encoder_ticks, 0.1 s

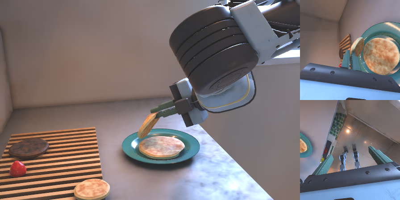R joints 97 30 -80 109 -94 98 -101, 421 -99 1027, 0 0 -100, 0 -100 0, 110. L joints 78 57 -107 126 -13 -81 19, 470 281 910, 88 17 -43, -43 -8 -90, 5. Torso joints 486. Base. Camera 14 923 1204, 57 -76 -31, -80 -60 -1
3154,2386,1141,3292,976,3166,895,110,2938,2696,826,3485,1897,1126,2263,5,486,0,0,2048

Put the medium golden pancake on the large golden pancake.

3154,2386,1141,3292,976,3166,895,110,2900,2686,814,3477,1857,1117,2284,7,486,0,0,2048
